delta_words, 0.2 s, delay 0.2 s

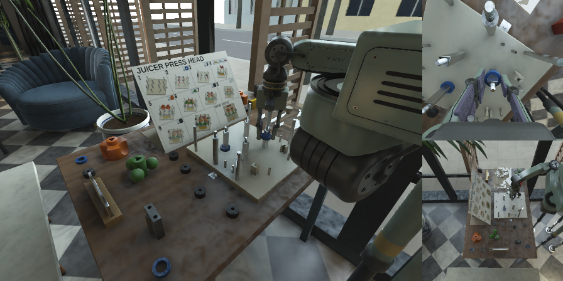R 175 343 573, 0 100 0, 95 0 -32, 31. Base. Camera 422, -1 54 84, 100 1 0

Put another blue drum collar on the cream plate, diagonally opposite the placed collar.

R down 36 tipaway 0 close 10
